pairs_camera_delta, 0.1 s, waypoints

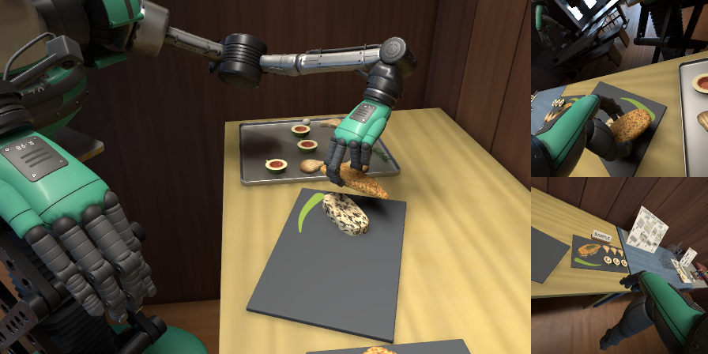R -158 84 413, 4 86 51, 85 24 -47, 96, tips 15 -12 123, 21 106 124, 4 106 125, -13 107 122, -28 104 102. L 155 -9 830, 4 85 52, 74 -37 56, 45, tips 15 -16 124, 24 -77 126, 6 -77 125, -10 -42 56, -22 -42 51. Base. Camera 504, -4 -86 -51

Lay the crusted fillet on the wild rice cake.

R: position x=+0 y=+0 z=+1 rotation rx=+0.1 ry=+0.0 rz=+0.0 | L: position x=-3 y=+8 z=-13 rotation rx=+0.1 ry=+7.9 rz=+5.0 grip=-15 thumb thumb_x=+0 thumb_y=-12 thumb_z=-2 index index_x=+0 index_y=+4 index_z=+0 middle middle_x=+0 middle_y=+7 middle_z=-1 ring ring_x=+0 ring_y=+0 ring_z=+0 little little_x=+1 little_y=+2 little_z=+1 | base forward=+0 left=+0 turn_left=+0.0
